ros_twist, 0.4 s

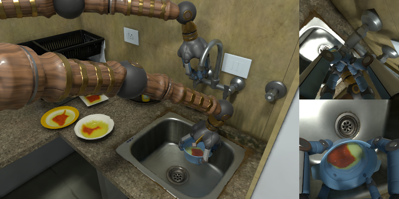R 816 -257 822, 0 29 -96, 71 68 21, 117, tips 0 -67 178, 66 1 179, -1 70 179, -67 0 179. L 920 -163 1139, 23 -19 -95, 97 5 22, 0, tips 0 5 175, 14 8 175, 12 -14 177, -11 -2 175. Camera 125 -584 1589, 62 56 -55, 67 -74 0

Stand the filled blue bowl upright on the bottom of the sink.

right_twist: {linear: {x: -0.083, y: 0.026, z: -0.059}, angular: {x: 0.00, y: 0.00, z: 0.00}}
right_gripper: {position: 0.101}
right_thumb: {thumb_x: 0.000, thumb_y: 0.000, thumb_z: 0.000}
right_index: {index_x: 0.000, index_y: 0.000, index_z: 0.000}
right_middle: {middle_x: 0.000, middle_y: 0.000, middle_z: 0.000}
right_ring: {ring_x: 0.000, ring_y: 0.000, ring_z: 0.000}
left_twist: {linear: {x: 0.008, y: 0.006, z: 0.000}, angular: {x: 0.00, y: 0.00, z: 0.00}}
left_gripper: {position: 0.005}
left_thumb: {thumb_x: 0.000, thumb_y: 0.030, thumb_z: 0.016}
left_index: {index_x: 0.042, index_y: 0.006, index_z: 0.023}
left_middle: {middle_x: 0.008, middle_y: -0.052, middle_z: 0.027}
left_ring: {ring_x: -0.044, ring_y: -0.002, ring_z: 0.025}
